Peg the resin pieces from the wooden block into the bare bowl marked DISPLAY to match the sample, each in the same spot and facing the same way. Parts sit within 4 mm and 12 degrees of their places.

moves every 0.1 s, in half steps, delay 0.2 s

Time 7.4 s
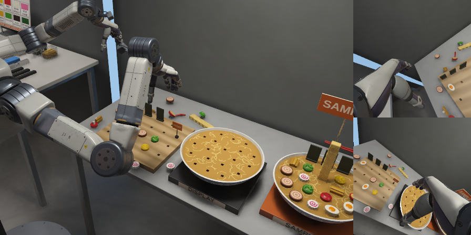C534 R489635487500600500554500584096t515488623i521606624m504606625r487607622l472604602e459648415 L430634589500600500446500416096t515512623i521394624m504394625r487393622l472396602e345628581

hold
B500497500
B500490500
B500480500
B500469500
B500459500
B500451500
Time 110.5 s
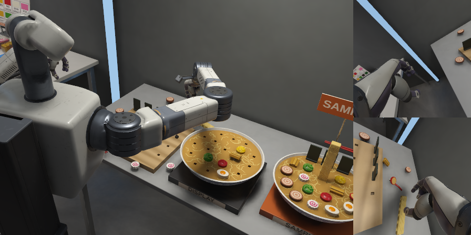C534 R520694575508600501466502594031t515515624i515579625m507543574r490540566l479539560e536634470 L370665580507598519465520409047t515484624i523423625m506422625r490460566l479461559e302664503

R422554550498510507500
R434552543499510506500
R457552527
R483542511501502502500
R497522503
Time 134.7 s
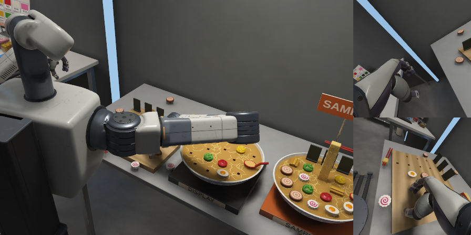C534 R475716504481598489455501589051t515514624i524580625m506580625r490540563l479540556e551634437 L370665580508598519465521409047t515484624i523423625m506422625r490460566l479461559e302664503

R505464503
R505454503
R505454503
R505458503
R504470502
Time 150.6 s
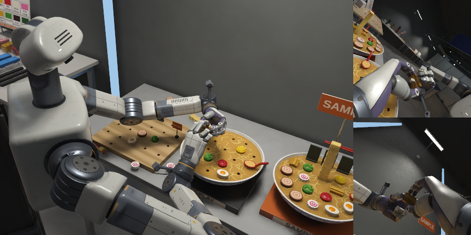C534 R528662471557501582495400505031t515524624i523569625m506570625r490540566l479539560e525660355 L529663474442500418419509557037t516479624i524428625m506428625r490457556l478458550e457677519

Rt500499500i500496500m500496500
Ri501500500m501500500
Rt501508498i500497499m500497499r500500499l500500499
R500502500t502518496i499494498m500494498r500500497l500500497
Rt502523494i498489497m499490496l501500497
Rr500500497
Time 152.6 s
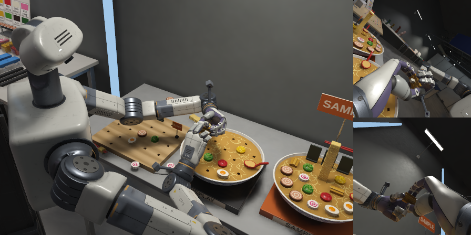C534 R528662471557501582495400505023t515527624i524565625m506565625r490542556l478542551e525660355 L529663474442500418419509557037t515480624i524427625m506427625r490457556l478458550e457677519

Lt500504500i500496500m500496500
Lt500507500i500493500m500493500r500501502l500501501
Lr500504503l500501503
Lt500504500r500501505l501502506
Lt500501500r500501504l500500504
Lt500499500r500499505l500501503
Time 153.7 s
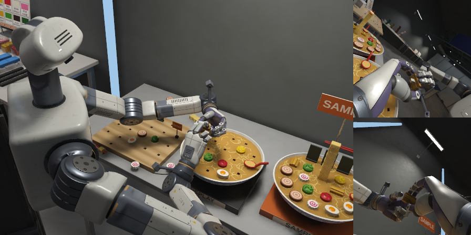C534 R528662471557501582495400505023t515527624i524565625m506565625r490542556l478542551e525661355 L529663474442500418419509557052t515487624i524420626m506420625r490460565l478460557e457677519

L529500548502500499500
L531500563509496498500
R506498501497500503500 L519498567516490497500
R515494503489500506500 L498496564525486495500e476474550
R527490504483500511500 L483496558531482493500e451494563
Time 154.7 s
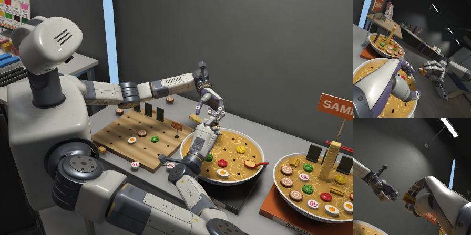C534 R536661473556525579508403524023t515527624i524565625m506565625r490542556l478542551e527653351 L531664499459529413409499542052t515487624i524420626m506420625r490460566l478460559e452666534

R533492506469502522500e511436494 L477498547532480492500
R532494508469502522500e511430504 L474498547532480492500
R531500506469500522500e508432506 L474498547532482495500
R529506507469500522500e507430512 L475496546532482495500e474488521
R528512506469502522500 L476496543531480493500e447478533
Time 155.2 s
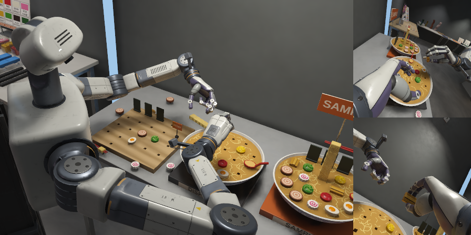C534 R545660474548556568527417549023t515527624i524565625m506565625r490542556l478542551e529638349 L525664511477556420403495524052t515487624i524420626m506420625r490460566l478460559e438664545

R525520505469502522500 L476500543531480493500
R523526507468502521500 L473500546532480495500
R522526508468500521500t501522493m500490496r500501500 L474498544532480495500
R521532506469502522500 L474498544531480493500
R519534505469502522500e493422555 L476498543532482492500
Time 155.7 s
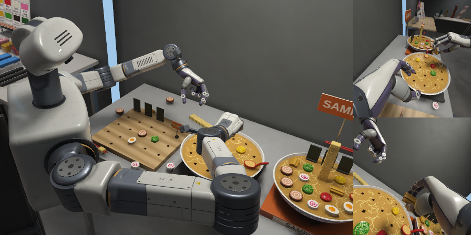C534 R552666475535580548541440569023t515527624i524565625m506565625r490542556l478542551e530621354 L519664524493578437400495505052t515487624i524420626m506420625r490460566l478460559e424658553

R519536505469502522500e487416567 L476498543533482493500
R521536506469502522500e482418576 L476500543532480495500
R519538508469502522500e480432580 L477500542529480494500
R518538506471502521500e476442584 L479502540529482494500
R517536505472502520500e474454585 L479502538529484494500
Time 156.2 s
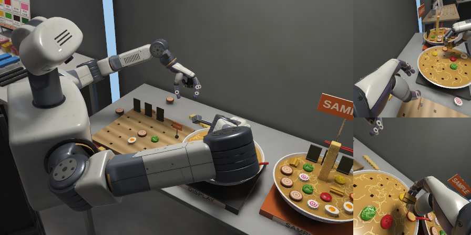C534 R556676476517596524551470581023t514527624i524564625m507565625r490543556l478542551e528601369 L514665536508592462401503487052t515487624i524420626m506420625r490460566l478460559e411653558

R518536506475502517500e483478574 L479502538529484494500
R516538507479502515500e501516548 L479502538527482496500
R508544504484500513500t503522493e515542521 L479502538529482494500
R503544500e518546503 L481502536529482494500
R502528499497500503500e512528498 L484500531525486495500
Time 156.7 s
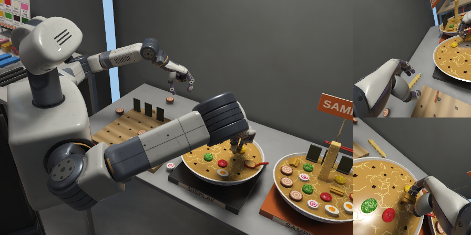C534 R560686477502600502555497584023t514527624i524564625m507565625r490543556l478542551e524594388 L508665548516598489405513473052t515487624i524420626m506420625r490460566l478460559e401649559

Re504510499 L486500524517490496500
L490500513510494497500
hold
hold
hold
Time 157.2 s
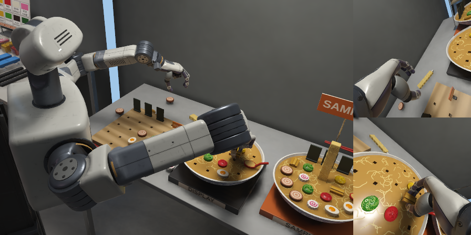C534 R560691477500600500554500584023t514527624i524564625m507565625r490543556l478542551e527600388 L505665554520598507408522467052t515487624i524420626m506420625r490460566l478460559e395646560

hold
R500502500t504522493i498489496e503508495
R500506500503502503500e508518488
R502510499502504506500e510522487
R503508497502504506500e510522490
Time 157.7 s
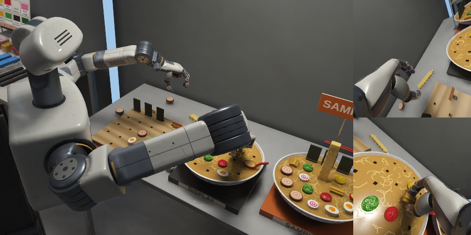C534 R560691477500600500554500584023t515527624i524564625m507565625r490543556l478542551e527601388 L505665554520598507408521467052t515487624i524420626m506420625r490460566l478460559e395646560

R503508497e508520491
R500506500e506518492
R500506500e505516493
R500506500e505516493
R500506500e505516493
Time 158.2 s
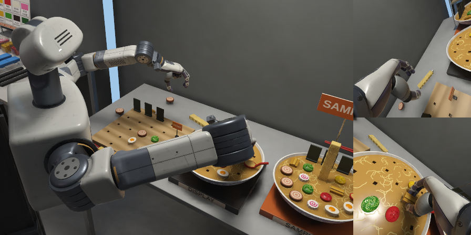C534 R560693477496600501556501583023t515527624i524565625m507565625r490543556l478542551e529606385 L505665554520598507408521467052t515487624i524420626m506420625r490460566l478460559e395646560

R500506500e505516493
R500506500e505516493
R500508500e505518493
R500510500e506522495
R500510500e505520493
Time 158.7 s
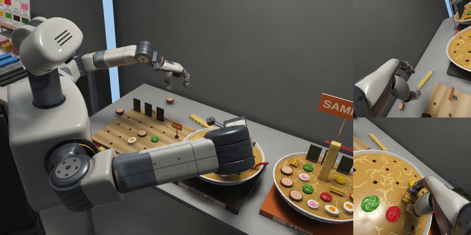C534 R560695477497600501556501583023t515527624i524565625m507565625r490543556l478542551e531610383 L505665554520598507408521467052t515487624i524420626m506420625r490460566l478460559e395647560

R500510500e505520496
R500510500e503518495
hold
L501500502
hold
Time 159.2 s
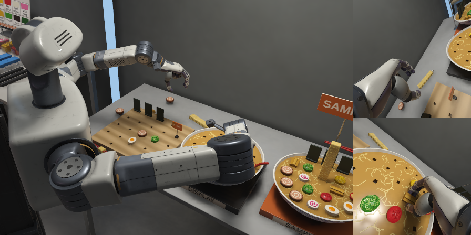C534 R560697477497600502556500583022t515527624i524564625m507564625r490543556l478542551e532615382 L505665554520598507408521467052t515487624i524420626m506420625r490460566l478460559e395647560

hold
hold
R500500500
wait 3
Rt501515496i499493498m499494498 L478498511500498503500
Rt500504500i500498500m500498500 L452496524
Rt500498500i500502500m500502500 L427494537498496504500
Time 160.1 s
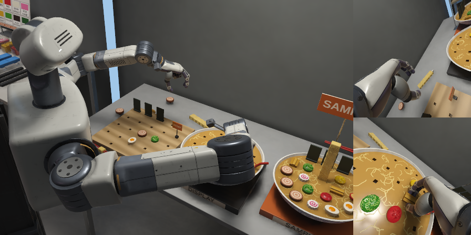C534 R560697477497600502556501583023t515527624i524565625m507565625r490543556l478542551e532615381 L505665554520598507408521467052t515487624i524420626m506420625r490460566l478460559e395647560

R500500500t500497500i500504500m500504500 L410492545498496504500
R500488500t500496500i500505500m500505500 L403492548497496505500
R502472499t500497500 L398494552497494505500
R502456493m500503500r500498502l500499501 L400496551497494505500
R503446485500502500500i500502500r500499504l501498505 L398498552496492508500
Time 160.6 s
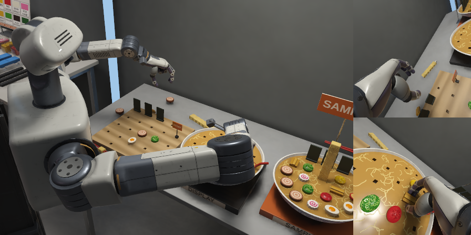C534 R560696477496600501556501583030t515524624i524568625m507568625r490543556l478542551e532615381 L486664564516598506409517464052t515487624i524420626m506420625r490460566l478460559e374632557

R508434465500506497500r500497505l500498504e491456461 L400508551496492508500e433428449
R510424446502510496500r500499506l501499506 L403522548496492508500
R511422431503514495500 L413544545496492508500
R512426426503514495500r500501503l501500504 L423566539496492508500
R517434422503514495500r500500502l500500502e477466421 L434586533495494507500
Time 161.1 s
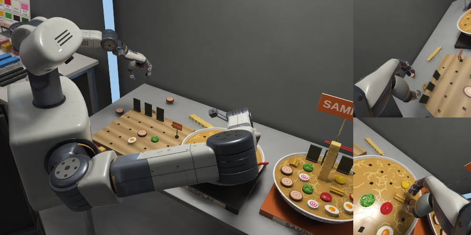C534 R562681470499600502560499580035t515522625i524571625m507571625r490540561l478539555e530606372 L460666577510599504410511457052t515487624i524420626m506420625r490460566l478460559e353611545

R517442419503516495500r500500502e473472419 L443594531497494505500
R516458409505518493500l500500501e472488412 L446600529498494507500
R517476401505518493500 L449600526498494507500
R519492397504520492500e474530405 L452596524499494506500
R521500395504520492500 L456594523499494506500
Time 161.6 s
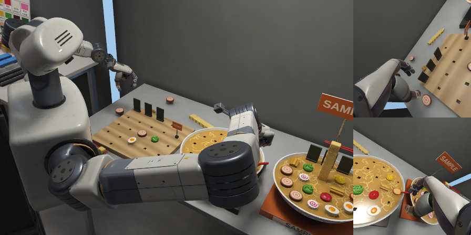C534 R566664449505600507570492571035t515522625i524571625m507571625r490540566l478539559e524599350 L442687586504600501413504451052t515487624i524420626m506420625r490460566l478460559e351608542

R520506398505520493500 L471580516
R520506398505518493500 L484562508
R519508402504516492500 L493532504498500501500
R518508405503514495500 L497510500
R514508422502510496500
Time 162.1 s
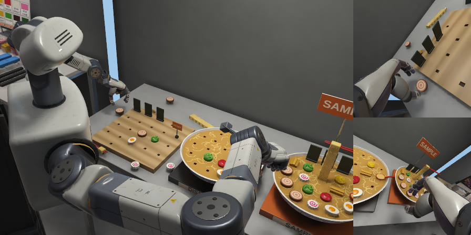C534 R571664422513599510581483557035t515522625i524571625m507571625r490540566l478539560e515608326 L433709591501600500414501448052t515487624i524420626m506420625r490460566l478460559e355612546

R511504444502508496500
R506502472
hold
hold
hold
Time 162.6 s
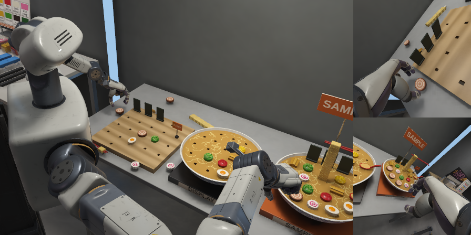C534 R575665404519598511585478549035t515522625i524571625m507571625r490540566l478539560e506616314 L433711590500600499414500448052t515487624i524420626m506420625r490460566l478460559e355613546

hold
L500516500503502500500
L499532498
L499538498500502500500
L500534500500502500500
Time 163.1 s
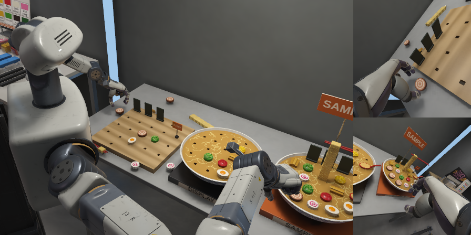C534 R575665404519598511585479549035t515522625i524571625m507571625r490540566l478539560e506616314 L432712591500600500414500449052t515487624i524420626m506420625r490460566l478460559e355613547

L500530500
L500524500
L500514500
hold
hold
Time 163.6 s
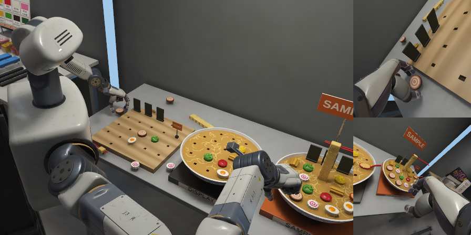C534 R575665404519598511585479549035t515522625i524571625m507571625r490540566l478539560e506616314 L432720591500600500413500450052t515487624i524420626m506420625r490460566l478460559e358617549

L500500500
hold
Lt500495500i500506500m500505500
hold
Lt500495500m500505500
Lt500496500i500506500m500505500
Lt500496500i500507500m500505500
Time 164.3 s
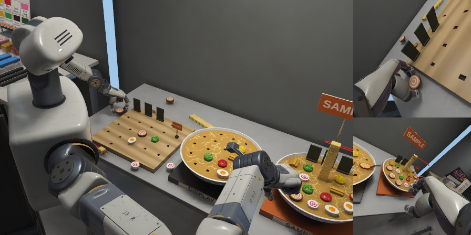C534 R575665404519598511585479549035t515522625i524571625m507571625r490540566l478539560e506616314 L432721591500600500414500450043t515483624i524425626m506424625r490460566l478460559e358617549

Lt500496500m500505500
Lt500501500i500501500m500505500
Lt500498499i499504499m500501499
Lt501489498i499508498m500504498r500500499l501500499
Lt501479495i499511497m500507497r500500497l501500497
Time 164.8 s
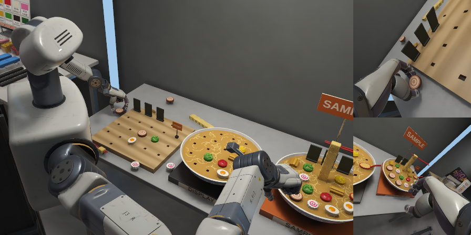C534 R575665404519598511585479549035t515522625i524571625m507571625r490540566l478539560e506616314 L432721591500600500414500450038t515483625i524429626m506430626r490460566l478460559e358617549

Lt502474494i499513497m500510497
Lr500500497
Li498513497r500500497l500500498
Ll501500498
Lr500500497l501499498
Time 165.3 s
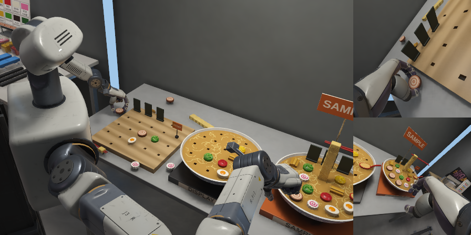C534 R575665404519598511585479549035t515522625i524571625m507571625r490540566l478539560e506616314 L432721591500600500414500450035t514480624i525430626m506430625r490460563l479460556e358617549

Lt503476494r500500497l500499498
hold
Lr500499497l500500498
hold
Lt504476494l500499498
L500490500
L500470500r499499499
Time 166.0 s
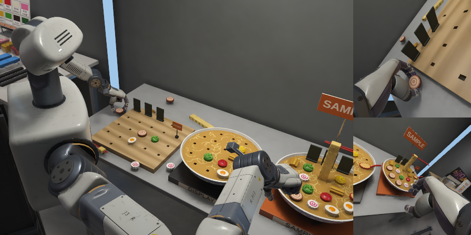C534 R575665404519598511585479549035t515522625i524571625m507571625r490540566l478539560e506616314 L432721591500600500414500450035t514480624i524430626m506430625r490459558l479459553e358617549

L508448491500504500500
L521430472500508500500
L534418457500514500500i498514496r500498499
L542410450500516500500e477478478
L545410448498518501500
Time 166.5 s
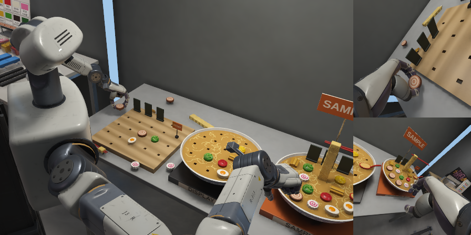C534 R575665404519598511585479549035t515522625i524571625m507571625r490540566l478539560e506616314 L434711588500600501412500452035t515480624i524430626m506430625r490458556l478458551e356613547

L545412445498518501500
L549420440500520500500
L555430432499522498500
L563444425497524500500
L566458420498526501500
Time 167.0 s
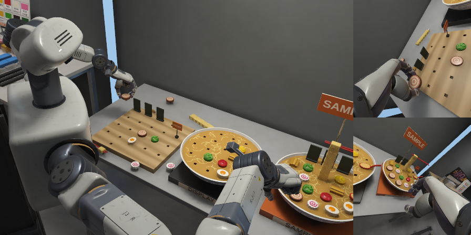C534 R575665404519598511585479549035t515522625i524571625m507571625r490540566l478539560e506616314 L446688574500600501406500467035t515480624i524430626m506430625r490457556l478458551e351608542

L570472418500526500500
L571484416499528498500
L573494412499528498500
L573500412500528500500
L575500411500528500500
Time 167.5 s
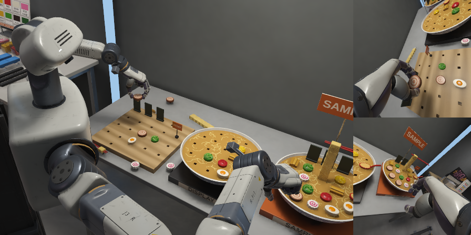C534 R575665404519598511585479549035t515522625i524571625m507571625r490540566l478539560e506616314 L461678555500600501401500487035t515480624i524430626m506430625r490457556l478458551e358616549

L573500412500528500500
L571500413499528498500
L573502412499528498500e612580517
L575504411500528500500
L573506412500526500500
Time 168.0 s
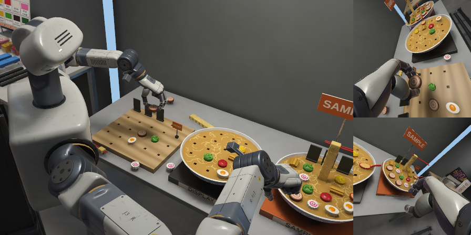C534 R575665404519598510585479549035t515522625i524571625m507571625r490540566l478539560e506616314 L482678530500600500401500515035t515480624i524430626m506430625r490457556l478458551e380639558

L573510412500526500500
L571514413500524500500
L571516413500522500500
L570520415500520500500
L568524416500520500500
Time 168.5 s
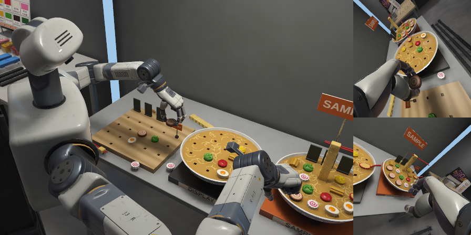C534 R575665404519598510585479549035t515522625i524571625m507571625r490540566l478539560e506616314 L501680507500600500408500538035t515480624i524430626m506430625r490457556l478458551e411655557

L565526419499520498500
L550532438499514498500
L528540467
R498500501 L508534491502502499500
L499518498
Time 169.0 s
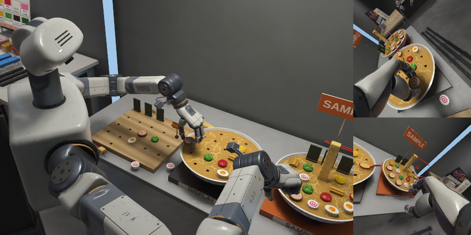C534 R575665404519598510585479549035t515522625i524571625m507571625r490540566l478539560e506616314 L517686488500600500415500553035t515480624i524430626m506430625r490457556l478458551e435663547

hold
hold
hold
L501502502497500500500
L504504502
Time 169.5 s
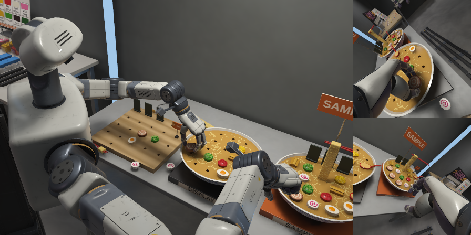C534 R575665404519598511585479549035t515522625i524571625m507571625r490540566l478539560e506616314 L519691485500600501416500554035t515480624i524430626m506430625r490457556l478458551e436665546

L504506502497500500500
L503506500
L500506500
L500506500
L500506500
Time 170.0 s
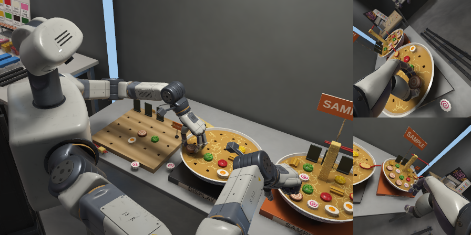C534 R575665404519598511585479549035t515522625i524571625m507571625r490540566l478539560e506616314 L520692485500600499416501554035t515480624i524430626m506430625r490457556l478458551e435666546

L500506500
L500508500
L500510500
L500510500
L500510500
